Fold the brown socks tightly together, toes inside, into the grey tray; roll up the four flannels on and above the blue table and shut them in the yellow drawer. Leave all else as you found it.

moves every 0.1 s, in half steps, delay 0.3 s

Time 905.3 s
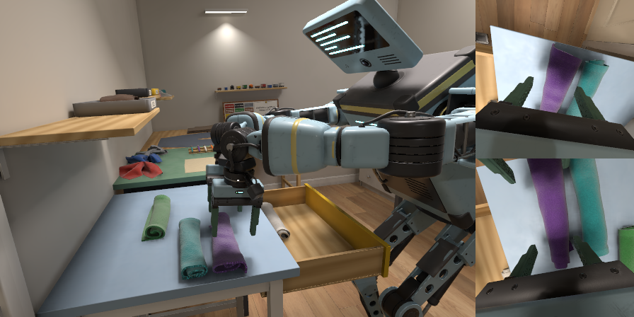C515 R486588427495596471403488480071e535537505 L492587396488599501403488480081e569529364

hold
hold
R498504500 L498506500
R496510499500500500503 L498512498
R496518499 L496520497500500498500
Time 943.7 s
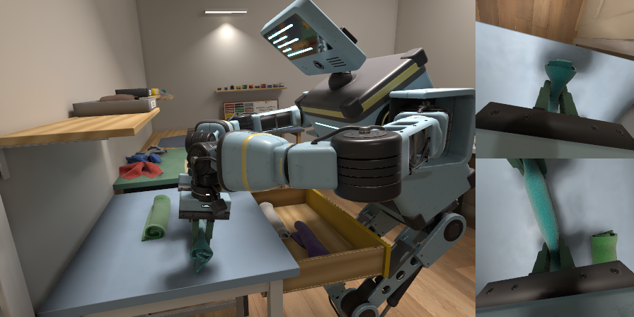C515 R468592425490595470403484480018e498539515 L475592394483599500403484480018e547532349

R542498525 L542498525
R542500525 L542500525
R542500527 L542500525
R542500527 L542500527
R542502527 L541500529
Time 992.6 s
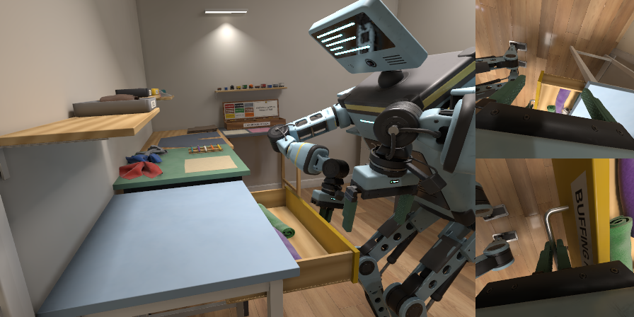C515 R568629473478596485405475480010e541558546 L566575381496598518402499480110e634531331

R457498489498502508500
R457498489496504507500
R457498489496502509500
R457498489498502510500
R457498489498502508500
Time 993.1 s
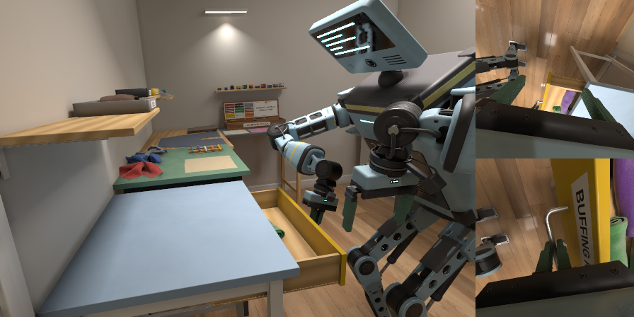C515 R558629471473595484407470480010e540556547 L566575381496598518402499480110e634531331

R457498489498502508500
R457498489498502508500
R457498489496502507500
R457498489496502507500
R457498489498502508500
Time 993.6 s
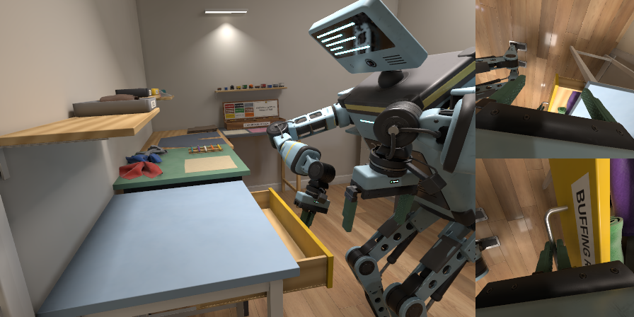C515 R549629469467593483409464480010e540555548 L566575381496598518402499480110e634531331

R457498489
R457498489499502506500
R459498490496502507500
R459498490496502507500
R457498489498502508500
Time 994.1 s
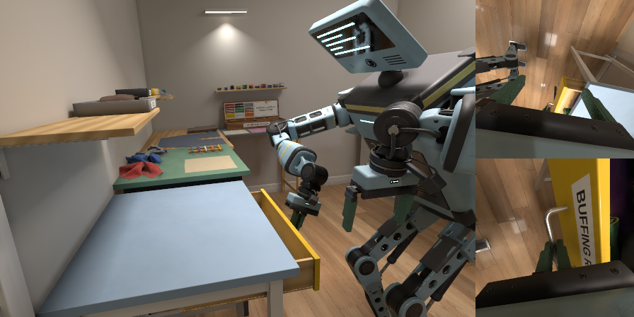C515 R540629467463591482410460481010e540554548 L566575381496598518402499480110e634531331

R457498491498502508500
R461498492
R469498494497502505500
R476498495
hold
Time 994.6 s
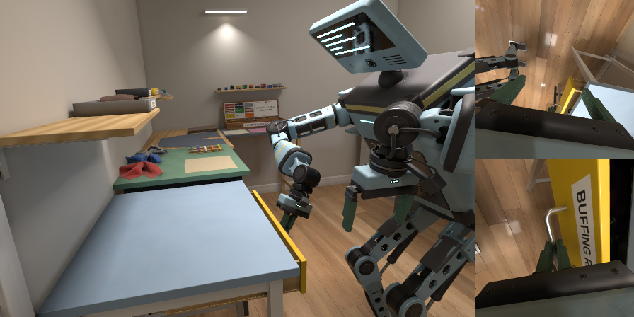C515 R531629465459589481412456481010e539553548 L566575381496598518402499480110e634531331

hold
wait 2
R490498498
R486498497
R484498497
R482498496
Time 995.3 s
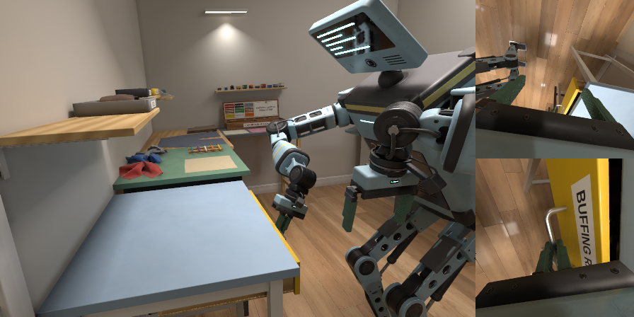C515 R527629465458588480413454481010e539553548 L566575381496598518402500480110e634531331

R482498496
R482496496
R484496497
R484496497
R484496497
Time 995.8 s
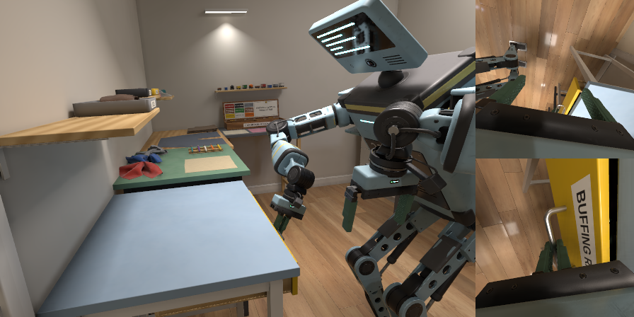C515 R525629464458588480413454481010e539553547 L566575381496598518402499480110e634531331

R482496496
R482496496
R482496496
R484496497
R484496497
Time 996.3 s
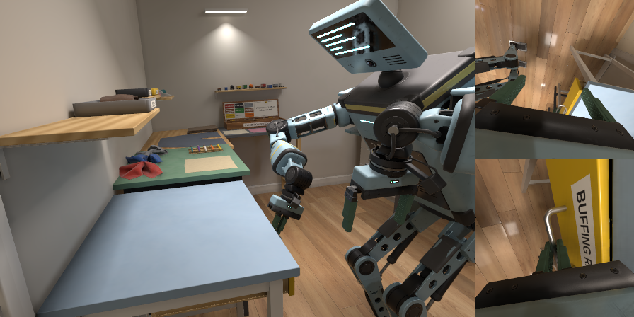C515 R523629464458589480413454481010e539553547 L566575381496598518402500480110e634531331

R482496496
R482496496
R482496496
R484496497
R482496496
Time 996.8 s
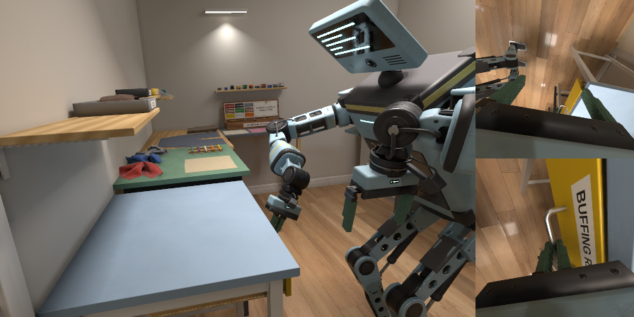C515 R521629463458589480413454481010e539553547 L566575381496598518402499480110e634531331

R480494496
R498500500500500500500
R498498500500502502500
hold
hold
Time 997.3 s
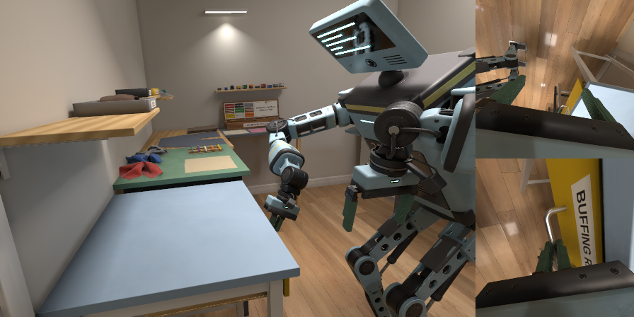C515 R520629463458589480413455481010e539552546 L566575381496598518402499480110e634531331

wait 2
R498498500500502502490
R498496500
R498496500500502502510
R498496500500502502507
R502500500500502500506
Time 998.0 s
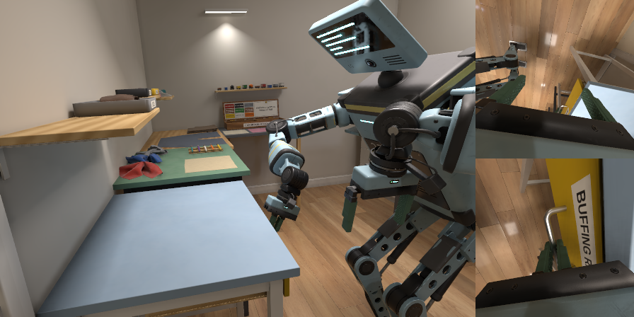C515 R520629463458589480413454481010e539553546 L566576381496598518402500480110e634531331

hold
R504498501500500500507
R507486504
R513474507
R515470507
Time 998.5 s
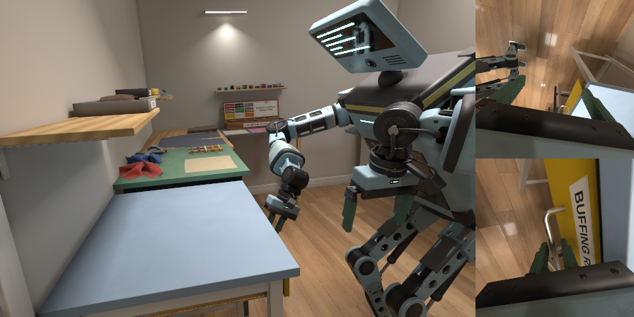C515 R520628463457588481413454482026e539553546 L566576381496598518402500480110e634531331

R515470505
R511474504
R509482504500500500503
R505492503
hold
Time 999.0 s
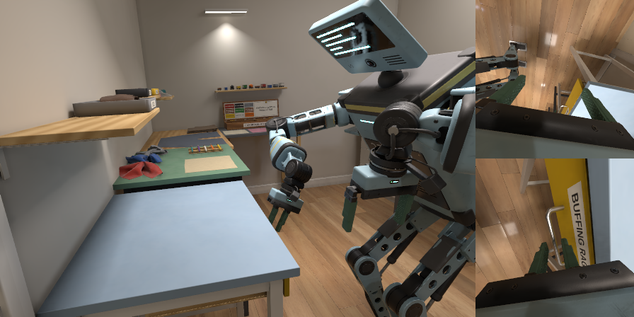C515 R524622464457588481413454482026e539550549 L566576381496598518402500480110e634531331

hold
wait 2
R509488506500500498503
R520474512499500494510
R531458520500500490500
R537448528500498488508e500462531
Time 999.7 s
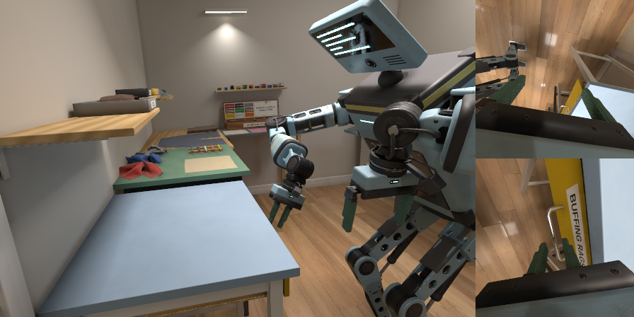C515 R525620465457588481413454482030e539548550 L566576381496598518402500480110e634531331

R538446534501498486500
R533446537501500486509
R528448542501500484500
R521448549501498484510
R514452554501498486500
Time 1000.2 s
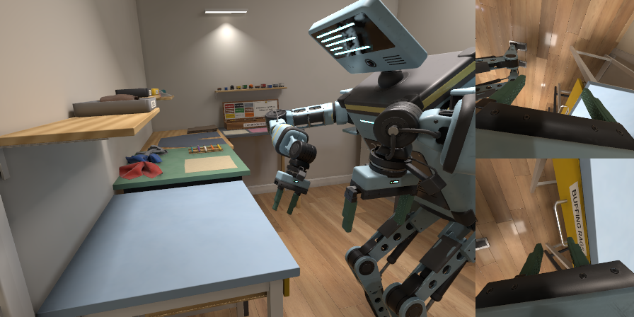C515 R534607472467592480409463482054e539539559 L566576381496598518402500480110e634531331

R507454557501500486509
R504456560501500486500e530468563
R502460562501500486509e534472564
R501462564500500488500e539480567
R501464566500500488510e543484562
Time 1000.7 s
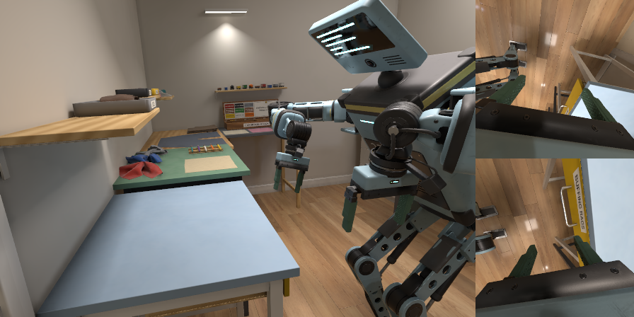C515 R538594485478596481405475481075e544533573 L566576381496598518402500480110e634531331

R501468567500500488500e545488558
R501470567501500486506e546490554
R499472567500500488500
R496474571500500488507
R496478571500500488500
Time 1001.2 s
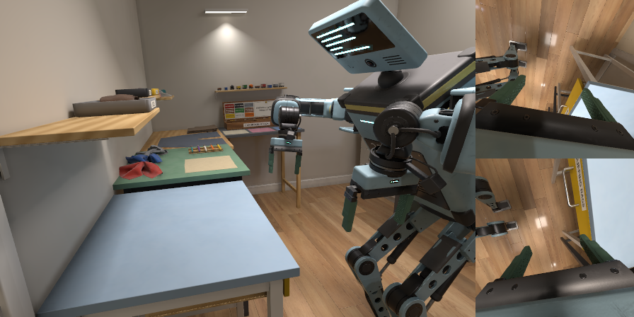C515 R538584503490598481403486480094e555527590 L566575381496598518402499480110e634531331

R494480568502500490503
R496486558502500492500
R496490540501500494500
R498496520
R499498506500500498500
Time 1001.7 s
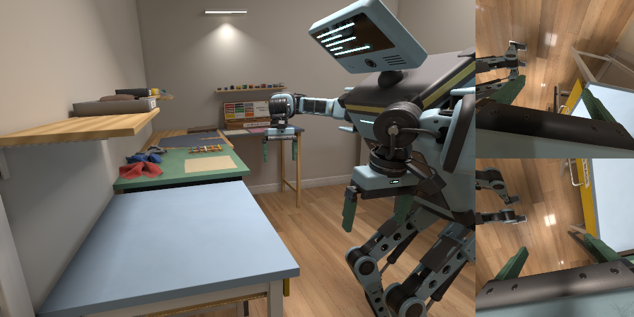C515 R537577522501598481402497480110e568527603 L566576381496598518402500480110e634531331

hold
hold
E500499
E500483
E500455
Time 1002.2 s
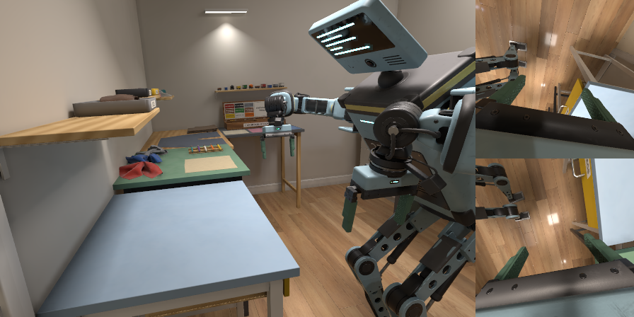C515 R537575527504598481402500480110e572527606 L566576381496598518402500480110e634531331

E500420
E500391
E500374
E500372
E500385
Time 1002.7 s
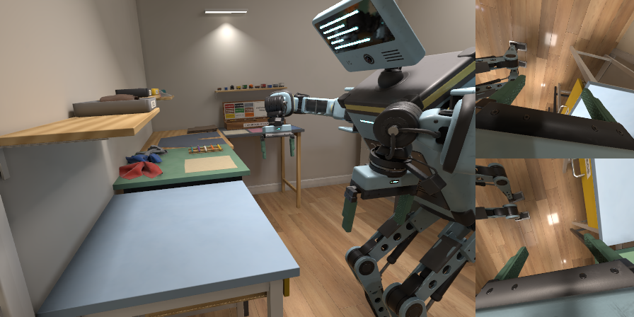C515 R537575527504598481402500480110e572527606 L566576381496598518402500480110e634531331

E500412
E500447
hold
hold
hold
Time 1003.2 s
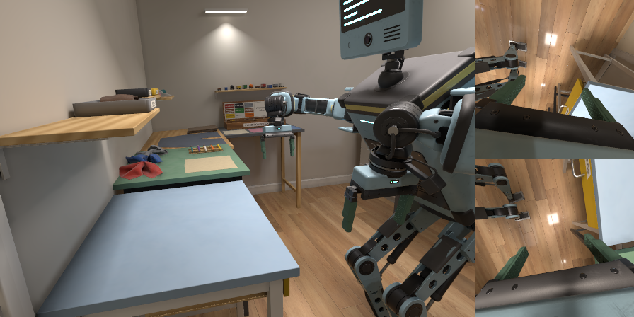C515 R537575527504598481402500480110e572527606 L566576381496598518402500480110e634531331

hold
hold
hold
hold
hold
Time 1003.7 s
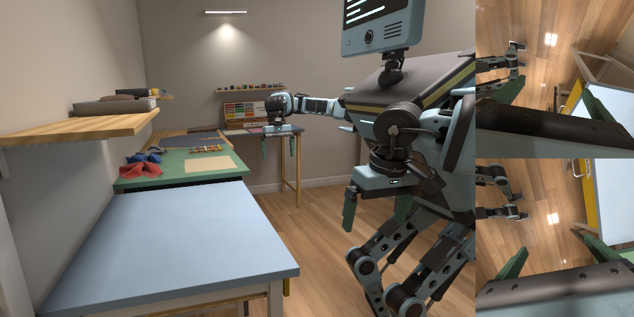C515 R537575527504598481402500480110e572527606 L566576381496598518402500480110e634531331

hold
hold
hold
hold
hold
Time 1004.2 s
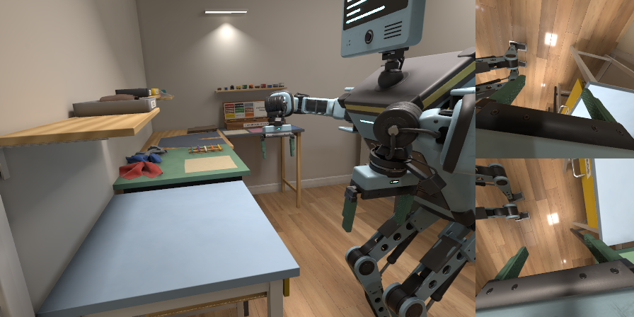C515 R537575527504598481402500480110e572527606 L566576381496598518402500480110e634531331

done
